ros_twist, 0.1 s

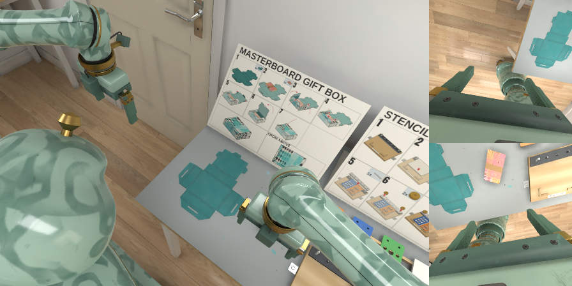R 390 -205 180, 0 0 -100, -1 -100 0, 110. L 408 251 260, 0 0 -100, -2 -100 0, 110. Base. Camera 176 -185 748, 49 30 -82, 59 -81 6

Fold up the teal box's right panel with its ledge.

right_twist: {linear: {x: 0.000, y: 0.000, z: 0.000}, angular: {x: 0.00, y: 0.00, z: 0.00}}
right_gripper: {position: 0.110}
left_twist: {linear: {x: 0.056, y: -0.160, z: -0.102}, angular: {x: -0.24, y: -0.24, z: -1.08}}
left_gripper: {position: 0.110}
cmd_vel: {linear: {x: 0.000, y: 0.000}, angular: {z: 0.00}}
